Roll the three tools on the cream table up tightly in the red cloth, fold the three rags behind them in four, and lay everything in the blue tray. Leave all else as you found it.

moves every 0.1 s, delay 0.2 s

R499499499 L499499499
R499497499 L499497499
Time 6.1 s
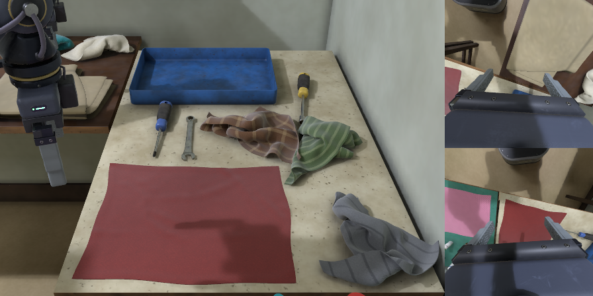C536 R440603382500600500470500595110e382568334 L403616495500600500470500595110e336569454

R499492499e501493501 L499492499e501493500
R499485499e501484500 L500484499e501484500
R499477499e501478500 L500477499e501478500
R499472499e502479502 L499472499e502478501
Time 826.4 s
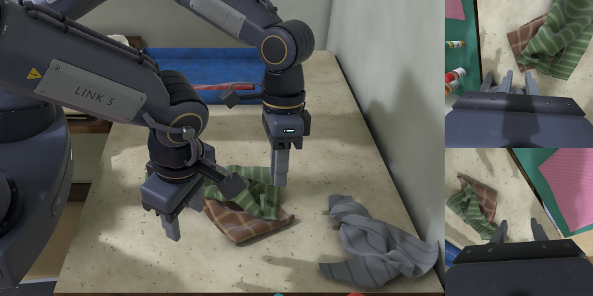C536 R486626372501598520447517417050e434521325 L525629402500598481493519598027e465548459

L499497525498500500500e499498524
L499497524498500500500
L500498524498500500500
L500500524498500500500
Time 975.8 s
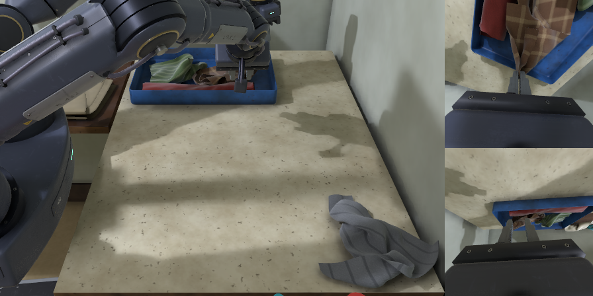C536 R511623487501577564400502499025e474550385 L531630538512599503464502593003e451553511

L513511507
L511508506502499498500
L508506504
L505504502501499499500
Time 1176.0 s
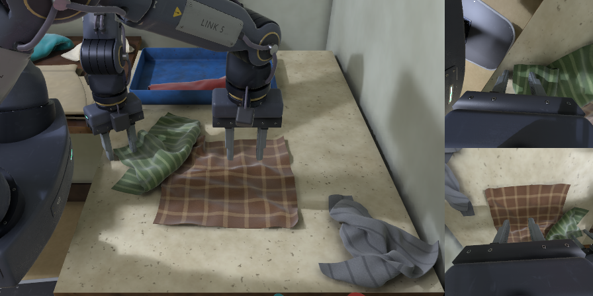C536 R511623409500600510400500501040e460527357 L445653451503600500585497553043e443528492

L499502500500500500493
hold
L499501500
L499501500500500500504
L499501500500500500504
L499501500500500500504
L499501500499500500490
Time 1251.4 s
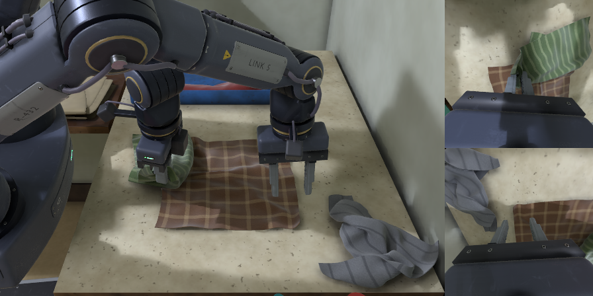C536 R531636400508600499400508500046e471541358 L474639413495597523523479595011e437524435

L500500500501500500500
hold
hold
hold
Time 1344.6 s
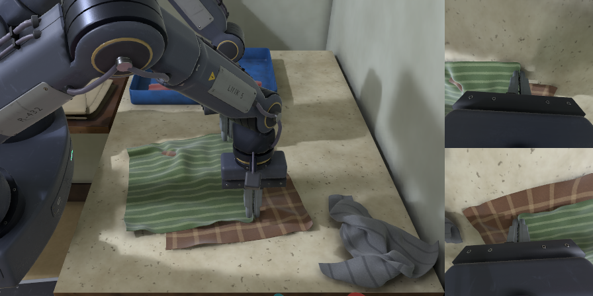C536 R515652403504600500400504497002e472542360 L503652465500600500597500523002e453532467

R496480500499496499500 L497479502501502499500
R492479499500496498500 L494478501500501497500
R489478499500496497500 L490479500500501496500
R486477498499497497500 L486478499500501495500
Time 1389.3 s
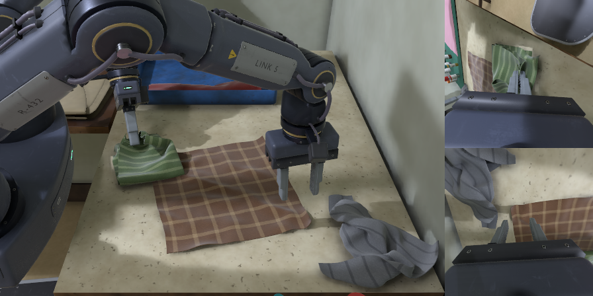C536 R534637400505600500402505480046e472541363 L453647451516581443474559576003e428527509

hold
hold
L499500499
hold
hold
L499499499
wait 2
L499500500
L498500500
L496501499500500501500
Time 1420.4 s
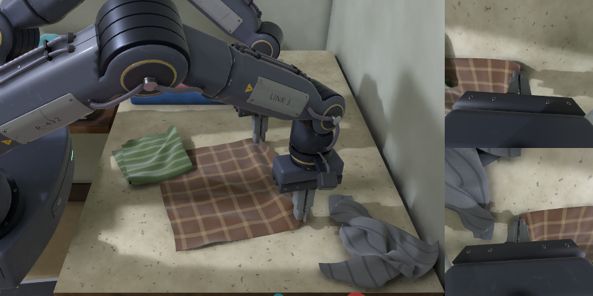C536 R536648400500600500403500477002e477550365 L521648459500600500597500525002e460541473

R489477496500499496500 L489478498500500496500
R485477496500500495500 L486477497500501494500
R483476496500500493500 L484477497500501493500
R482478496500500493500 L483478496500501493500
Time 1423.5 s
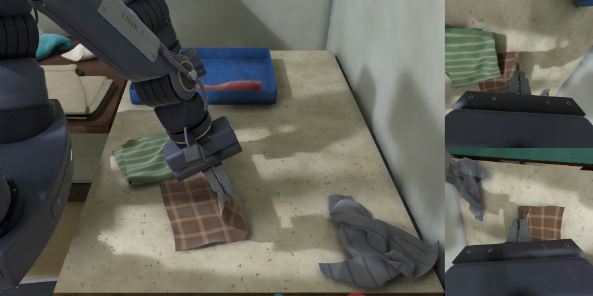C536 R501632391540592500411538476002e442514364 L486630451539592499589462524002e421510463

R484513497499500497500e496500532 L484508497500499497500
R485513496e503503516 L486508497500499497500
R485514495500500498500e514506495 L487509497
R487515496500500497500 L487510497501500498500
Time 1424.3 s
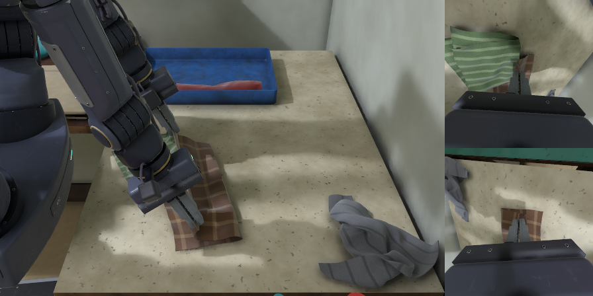C536 R488645388547589499414545475002e449518370 L474639448546589499586455525002e419514436

R494507499 L494504499
R496503499500501499500 L496502500
hold
hold
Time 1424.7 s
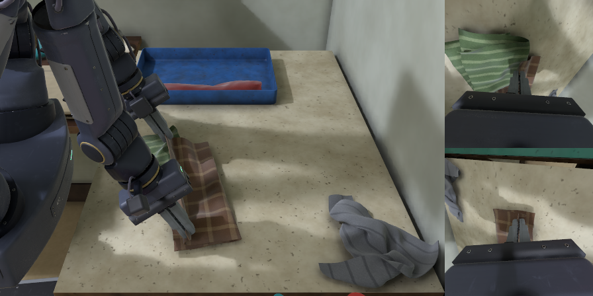C536 R486649388548588500415546475002e454522368 L472641448548588499585454525002e419517430

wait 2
R499500499
R498500499 L498499500
R496500499 L497500500
R494499498 L495500500
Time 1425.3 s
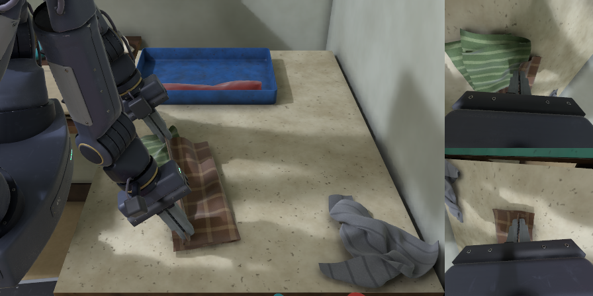C536 R486649387548588499415547475002e454522368 L471641448548588499585454525002e419517430

R493499498 L495500500
R493500498500499500500 L495500499500499499500
R493500498 L495501500
R494500497 L495500500
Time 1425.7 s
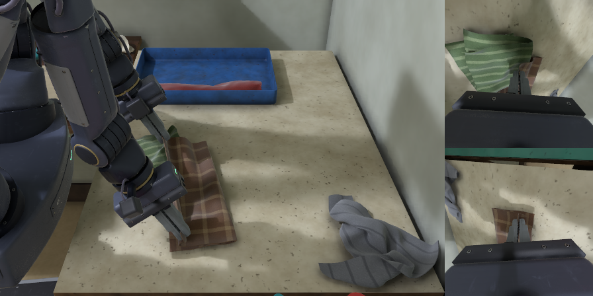C536 R483649387548588500415547475002e454522367 L470641448548588499585454525002e418518428

R495499498 L496500500
hold
hold
R499500500
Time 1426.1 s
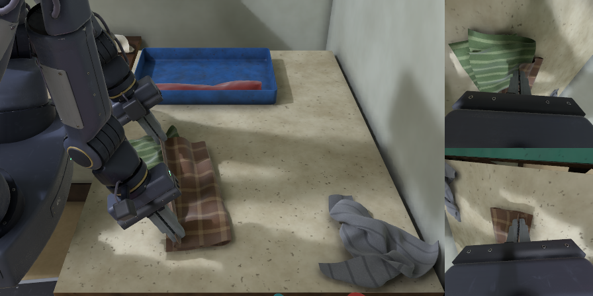C536 R481649386548588500415547475002e454522366 L469641447548587499585453525002e418518426

hold
hold
R499500500500500500519 L499499501500500500520
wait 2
R499500500499501500500 L498499501
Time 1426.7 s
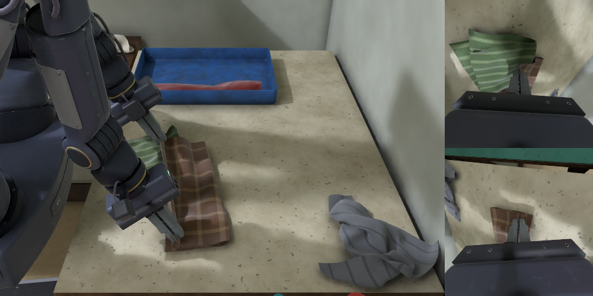C536 R481649386548588500415547475007e454522366 L469641447548588499585454525002e418518427

R498501500499501501500 L498499500501500501500
R496501501500500502500 L497500500501500502500
R494501500500500503500 L495500499500500504500
R492500499500500504500 L492500499500500505500
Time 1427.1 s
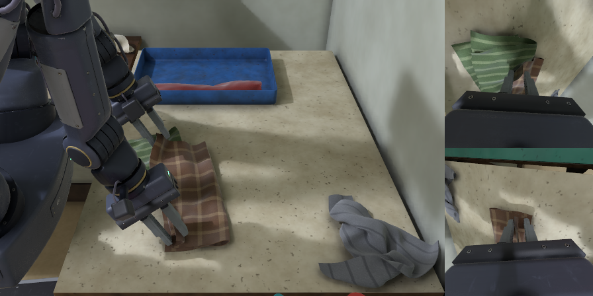C536 R481650386547588499414545475021e454522367 L468641447547588500585454525022e417517428

R490500498500500506500 L491500498500500506500
R488500497500500507500 L490500498500500506500
R488497497500500507500 L491498497500500507500
R490494497500500507500 L492494498500500507500
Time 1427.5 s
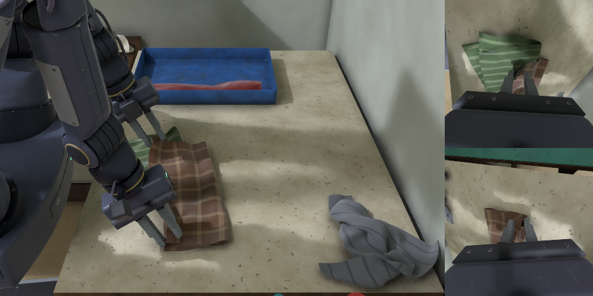C536 R477650385540592499411538475021e452520367 L465642447540592500589461525022e418514435

R492489497499500507500e473485517 L494489499500500507500
R493487497499500507500e464483534 L495486501500500506500
R498486502501500505500e459488554 L498485501499499505500
R502486502502500503500e457497570 L499486501499498504500
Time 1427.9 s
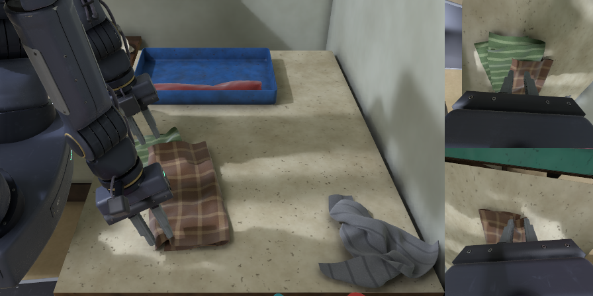C536 R473646384529596499407528475021e441514374 L462637446530595500592471525022e416509451

R504484500500501503500e459504567 L501487500500498504500
R503484497499501503500e468507549 L501488500500498503500
R508484495499502504500e478511540 L503488499499496504500
R516483496500503505500e489513532 L505487499498493505500
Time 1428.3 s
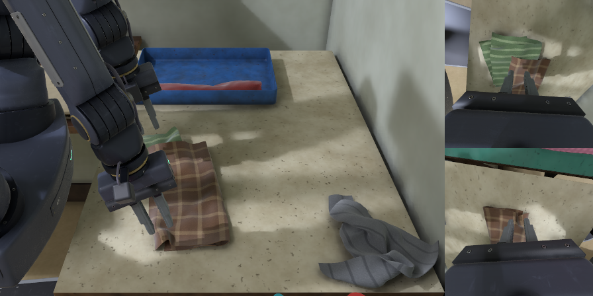C536 R475640384526597500406525476021e426514398 L463633447526597501593475528022e414507463

R522483495500504505500e499514525 L507487498498489505500
R525484494501504505500 L508489498498487505500
R527485494501504505500 L509491497498486505500
R529484494501505505500 L510491498497486505500
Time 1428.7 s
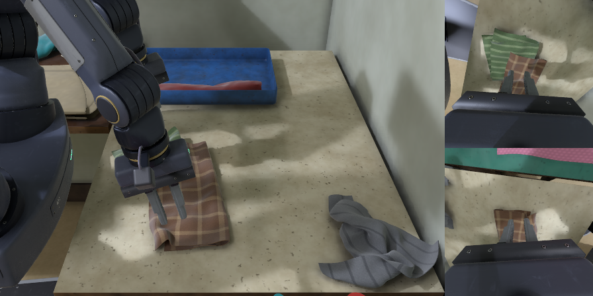C536 R483634382519598499404519480021e424520408 L466628446519598501590482541022e414507468

R526486495500504505500 L509491498497487505500
R523487496500504504500 L507492498498489504500
R518490497501503503500 L505494498499491503500
R511494497501502502500 L503496499499494502500
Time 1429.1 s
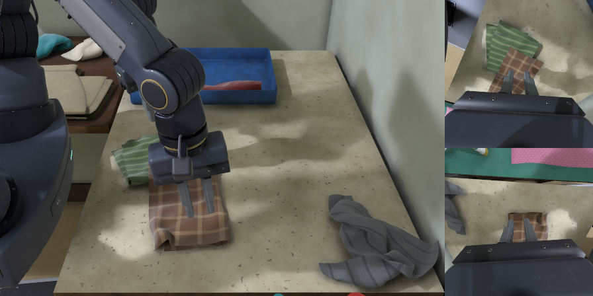C536 R496627380511599499401511487021e431524411 L470624445511599500581491559022e416508469

R505496498
R502498500
hold
hold
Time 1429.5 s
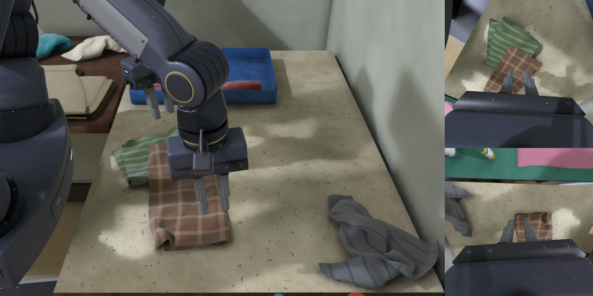C536 R498626380510600499401510488021e434525411 L471623445510600500578492562022e416508469

hold
Le502501504
Le505503512
Le507504518
Le507505519
Le507505519
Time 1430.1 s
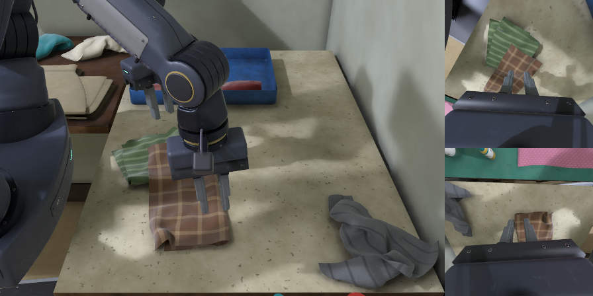C536 R498626380510600500401510488021e434525411 L471624445510600500578492561022e418509473

Le508506519
Le508507519
Le508508519
Le508508518
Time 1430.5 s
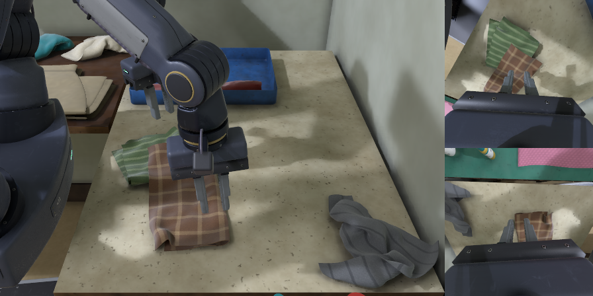C536 R498626380510600500401510488021e434525411 L471623445510600500578492561022e421511480

Le509508518
Le509509518
R500499499 L500500499500499500524e509510516
R503499499 L500500496500498500500e509508508
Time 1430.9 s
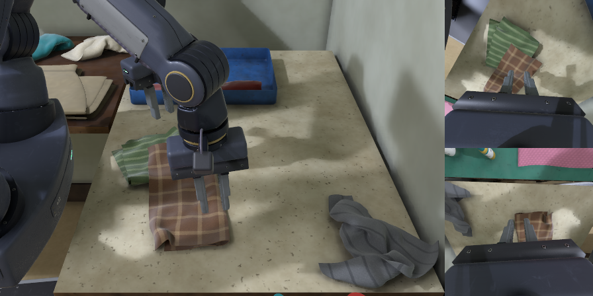C536 R498626380510600500401510488021e434525411 L471623445510600500578492562022e424514488

R507498499 L501501491500496501500
R515497498 L504502484500492501500
R522495497 L506503477501488501500
R528494497 L507505471501485501500
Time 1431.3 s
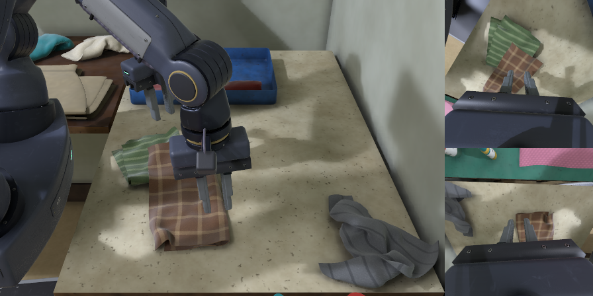C536 R500626380510600500401510488021e436526410 L471624443509600500576493565038e428516489

R531494497 L508505467501484500500
R532493496 L509505466500483500500
R532493496 L509506465500482501500
R531493497 L508507467500482501500
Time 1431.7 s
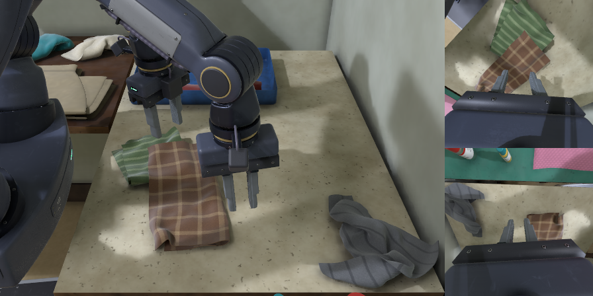C536 R512623378510600499401509488021e444530409 L475626431508600503560493579046e437519478

R529494498 L508507467500483501500
R525495499 L508508468500484500500
R521496501 L508510469500484500500
R518496502501500499500 L507511471500485500500
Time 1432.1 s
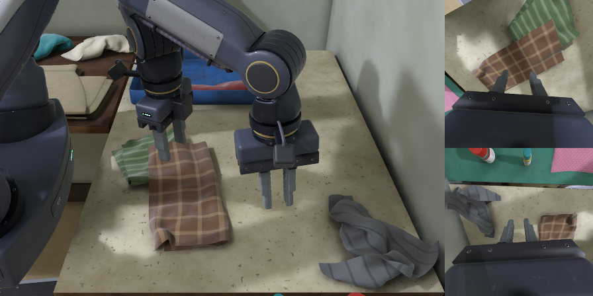C536 R525621377509600499401509488021e453535406 L479629417505600505539493592046e444523465

R517496502 L508511471500485501500
R516497502 L508511471499485500500
R516497503 L508511472499485500500
R516497503 L507511472500485500500e511518476
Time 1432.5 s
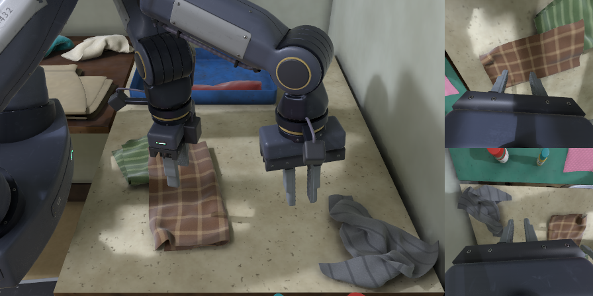C536 R533620378510599500401510488021e457538404 L482634405502600507518493598046e449528453

R516497503 L508512472500485500500e514522479
R515497503 L507514473500486500500e515524483
R513497502 L506514479500488500500e514522487
R510497502 L504514484499491500500e511518489
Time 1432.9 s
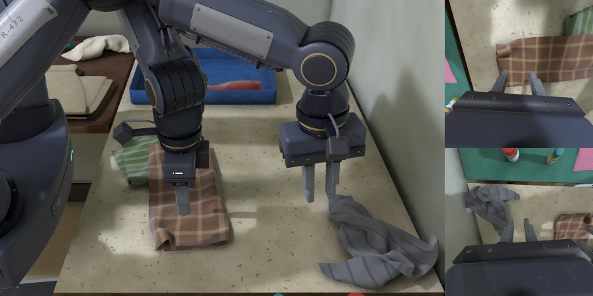C536 R540619379510599500401510488021e462542402 L485639393501600507496493600046e454536444

R507498502 L503513490499494500500e507513491
R504499503 L501510495e504509494
L500506498
R500499501 L499503500
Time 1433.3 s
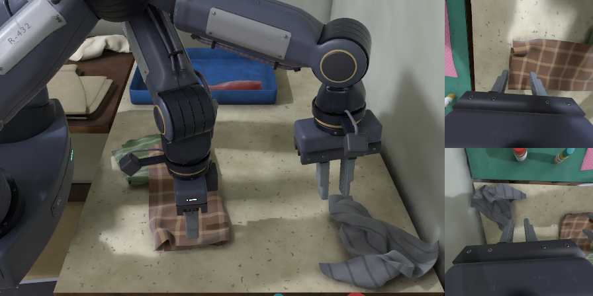C536 R544618379510599500401510488021e464544401 L487645387499600506485493599046e457542440

hold
hold
hold
hold
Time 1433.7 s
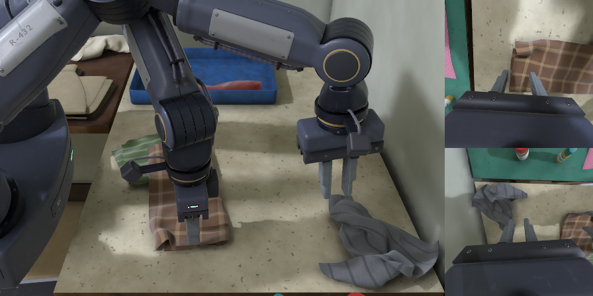C536 R544618380510599500401510488021e464544401 L487646387499600506485494599046e457543440

hold
hold
L499499501
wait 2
L499500500
R499499500 L499505500
L499510500500500499500
L499514500
L499512500
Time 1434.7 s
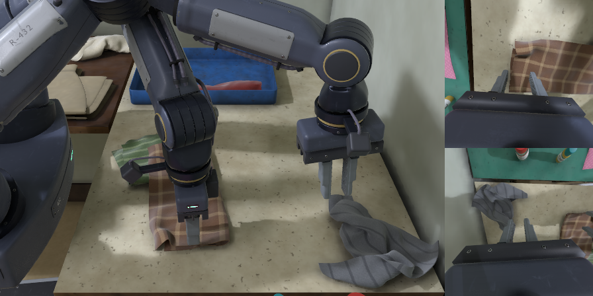C536 R544618380510599500401510488021e464544401 L487648387500600506485494599046e458544439

L499508500
hold
hold
L499499500
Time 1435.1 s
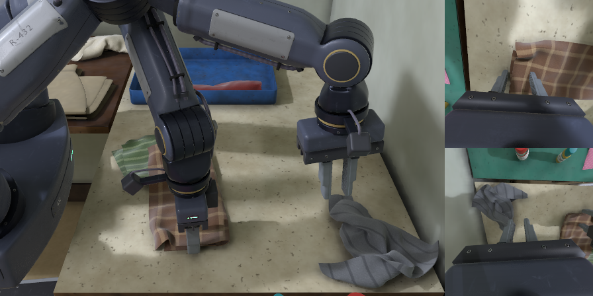C536 R544618379510599500401510488021e464544401 L487652387500600506485494599046e458545438

hold
L499500500
L499502501
L499503501
L499503501
L499502500
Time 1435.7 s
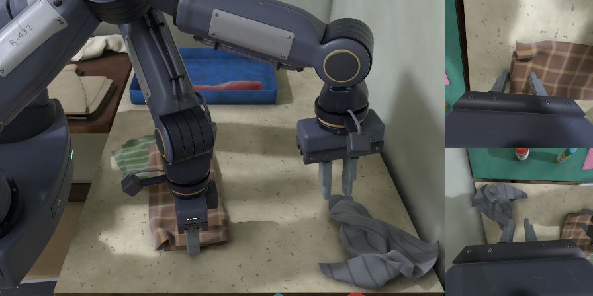C536 R544618380510599500401510488021e464544401 L487653387500600506485494599046e458546438

L499503500
hold
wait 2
L499502501500500500493
hold
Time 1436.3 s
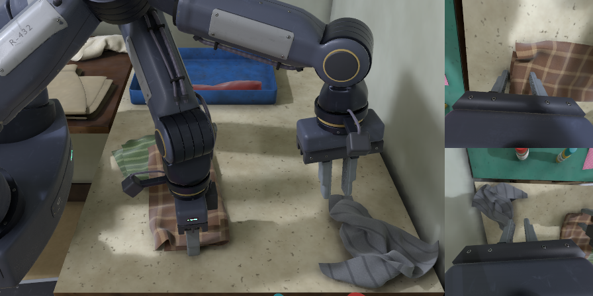C536 R544618380510599500401510488021e464544401 L487653387500600506485494599046e459546438

hold
L499502500501500499504
L499501501501500500493
L499502501501500500500
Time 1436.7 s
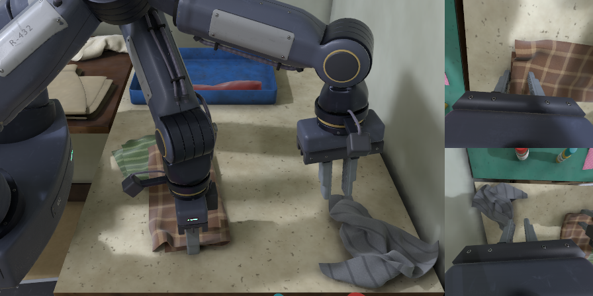C536 R544618380510599500401510488021e464544401 L487653387501600505485495599039e459546438

hold
hold
L499502502501500500497
hold
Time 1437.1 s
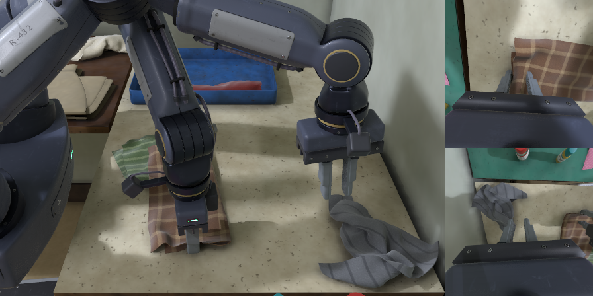C536 R544618379510599500401510488021e464544401 L487653386500600505485495599032e459546438

hold
hold
L499503502
hold
L499502502501500500504
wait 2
L499503501500500499497
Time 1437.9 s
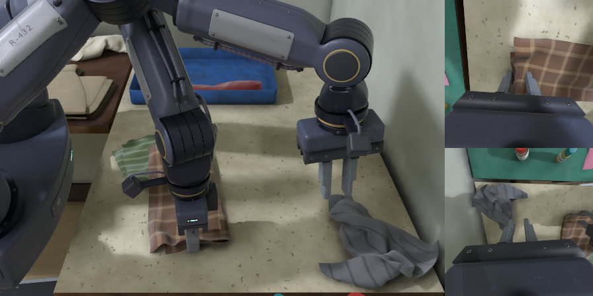C536 R544618380510599500401510488021e464544401 L487653387500600506485494599033e459546438

hold
hold
hold
hold
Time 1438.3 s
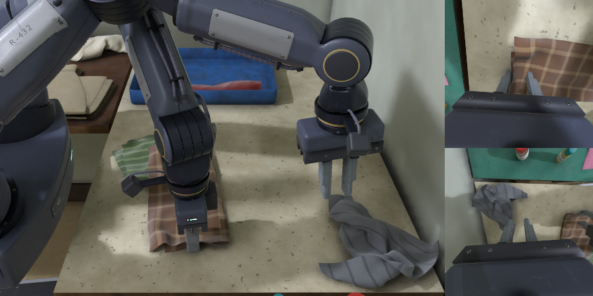C536 R544618380510599500401510488021e464544401 L487653387501600505485495599033e458546438

hold
hold
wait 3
L499502501501500500493
hold
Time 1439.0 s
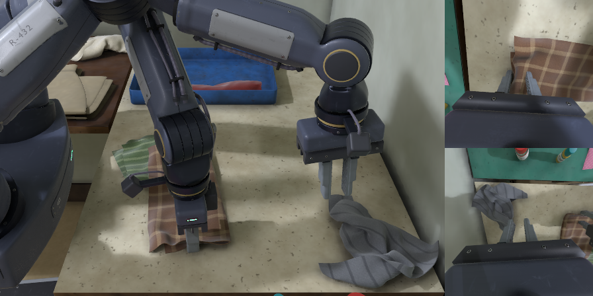C536 R544618380510599500401510488021e464544401 L487653387501600505485495599030e458546438

L499502501500500500493
L499502501500500500500
L499503501500500500493
hold
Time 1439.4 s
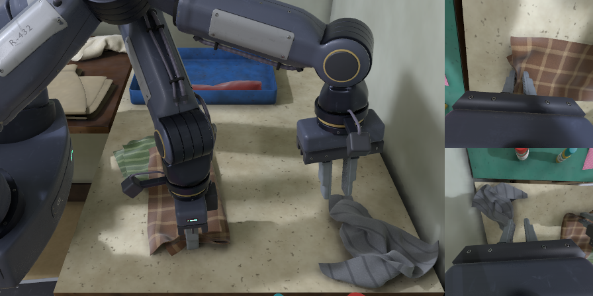C536 R544618380510599500401510488021e464544401 L487653387500600506485494599016e458546438

L499502500500500500497
hold
L499502501500500500497
hold
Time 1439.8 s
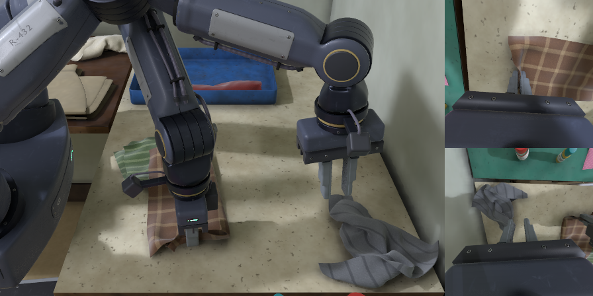C536 R544618380510599500401510488021e464544401 L487653387500600506485494599004e458546438

hold
L499503501
hold
L499502501500500500504
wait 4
L499503501
hold
hold
hold
L499501502
L498498503
L498494504499500500500
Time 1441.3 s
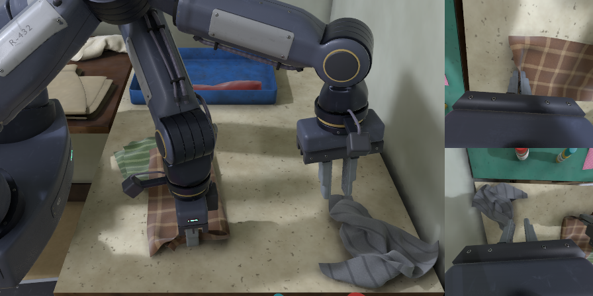C536 R544618380510599500401510488021e464544401 L487653387500600506485494599003e458546438

L498489504498500499500
L498484505497500500500
L497482506497500500500
L498482507497500500500
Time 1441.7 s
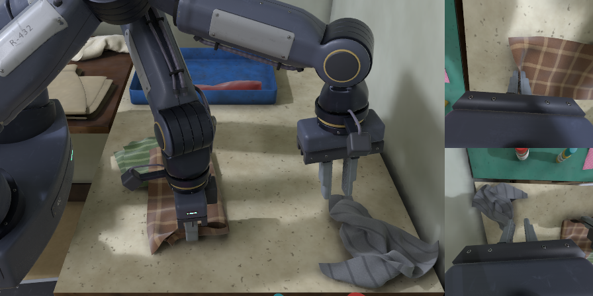C536 R544618380510599500401510488021e464544401 L487649388501600504485496599003e457543441

L497482508497500500500
L497481511496500500500
L496481513495500499500
L496482514494499499500
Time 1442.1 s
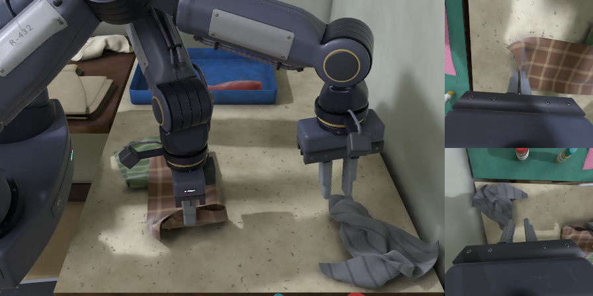C536 R544618379510599500401510488021e464544401 L486642392501600499485501599003e455537448

L496482515495499499500
L496482516495500500500
L495484516494500500500
L495486517494499499500
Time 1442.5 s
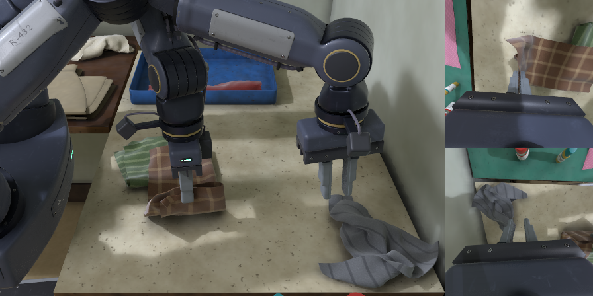C536 R544618380510599500401510488021e464544401 L485635398502600492484509598003e452531458

L495488518494499499500
L495490517495500499500
L495492518495500499500
L495492518494500499500
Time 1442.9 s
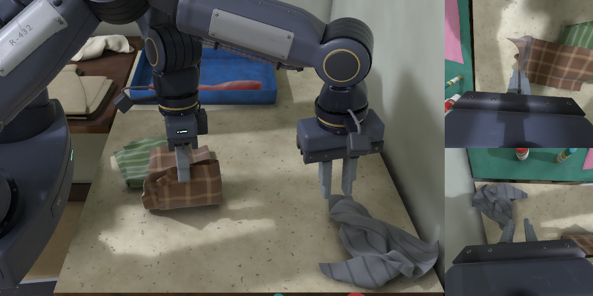C536 R544618380510599500401510488021e464544401 L483630405503599483484517597003e448526469

L495492518494500499500
L496493519494500499500
L495495518494500499500e492499527
L495497519494499500500e492501526
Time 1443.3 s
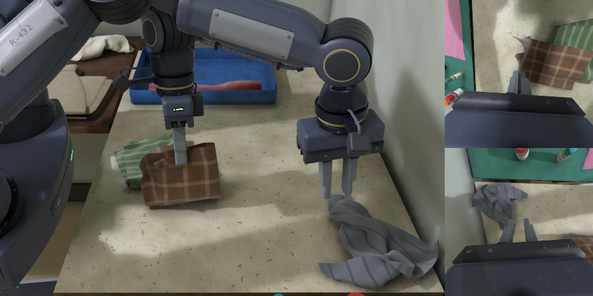C536 R544618380510599500401510488021e464544401 L482627412505597475484525595003e443524479

L495499519494499499500e491501525
L496501519494500499500
L495502519494500499500
L495503519494500499500
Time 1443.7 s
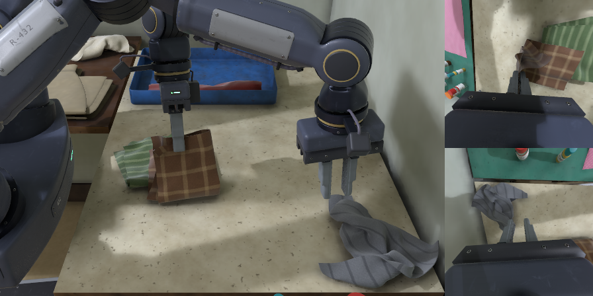C536 R544618380510599500401510488021e464544401 L480626420506594467484533593003e439524489

L495503519494500499500
L495504520494500499500
L495505520495499499500
L496508519495499499500
